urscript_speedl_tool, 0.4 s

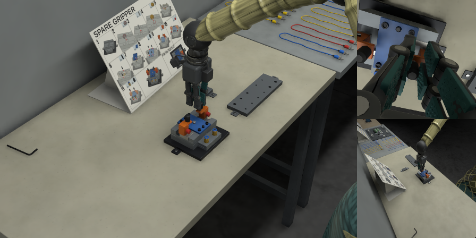R 58 1044 1387, 0 100 0, 61 0 79, 15. Base. Camera 1164, 0 63 78, 100 0 0

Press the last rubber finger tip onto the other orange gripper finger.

speedl(in_tool([-0.003, 0.002, 0.047, 0.00, 0.00, 0.00]), a=5)
rq_move(255)
set_base([0.000, 0.000, 0.000])
